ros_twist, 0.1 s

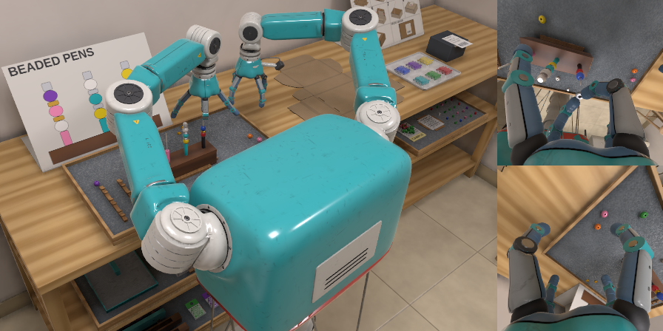R 508 -285 148, -1 -1 -100, 1 100 -1, 110, tips 0 -62 123, 62 0 123, 0 62 124, -62 0 124. L 455 -83 184, -1 -1 -100, 84 -55 0, 7, tips 0 11 111, 83 0 118, 0 -10 111, -86 0 117. Base. Camera -418 564 930, 56 -52 -65, -65 -76 6

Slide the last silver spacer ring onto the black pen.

right_twist: {linear: {x: 0.000, y: 0.000, z: 0.000}, angular: {x: 0.00, y: 0.00, z: 0.00}}
right_gripper: {position: 0.095}
right_thumb: {thumb_x: 0.000, thumb_y: 0.000, thumb_z: 0.000}
right_index: {index_x: -0.050, index_y: 0.000, index_z: 0.007}
right_middle: {middle_x: 0.000, middle_y: -0.041, middle_z: 0.008}
right_ring: {ring_x: 0.045, ring_y: 0.000, ring_z: 0.008}
left_twist: {linear: {x: 0.015, y: -0.007, z: -0.024}, angular: {x: 0.00, y: 0.00, z: 0.00}}
left_gripper: {position: 0.000}
left_thumb: {thumb_x: 0.000, thumb_y: 0.000, thumb_z: 0.000}
left_index: {index_x: 0.000, index_y: 0.000, index_z: 0.000}
left_middle: {middle_x: 0.000, middle_y: 0.000, middle_z: 0.000}
left_ring: {ring_x: 0.000, ring_y: 0.000, ring_z: 0.000}
cmd_vel: {linear: {x: 0.000, y: 0.000}, angular: {z: 0.00}}
